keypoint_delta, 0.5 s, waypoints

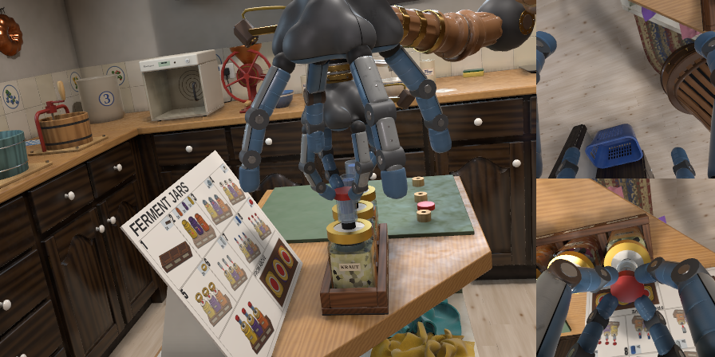R 95 277 895, -2 100 1, -93 -1 -36, 36, tips 0 -26 179, 28 0 178, 0 30 179, -27 0 179. L 67 146 575, 0 100 0, -24 0 97, 195, tips 0 110 179, 110 0 179, 0 -110 179, -110 0 179. Base. Camera 491, -4 26 96, 99 14 0

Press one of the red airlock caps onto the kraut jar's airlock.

R499492500488500494515501505t500510495i485502493m500483492r515501493 L499500501 B500500500
